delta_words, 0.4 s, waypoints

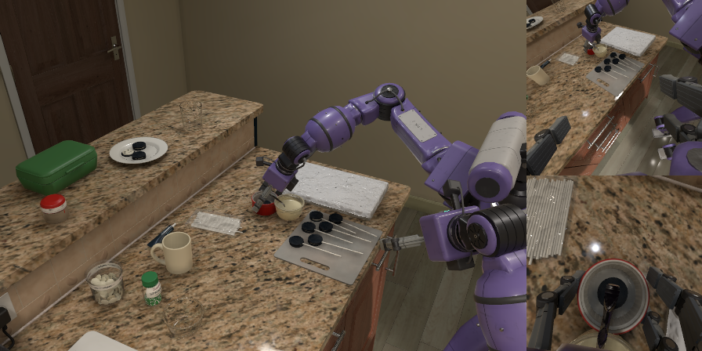R -6 885 1315, -42 88 20, 44 0 90, 87. L 299 588 739, -20 64 74, 96 -3 29, 128. Camera 918, 0 51 86, 100 1 0

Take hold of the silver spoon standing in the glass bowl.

R right 0 tipaway 0 open 25
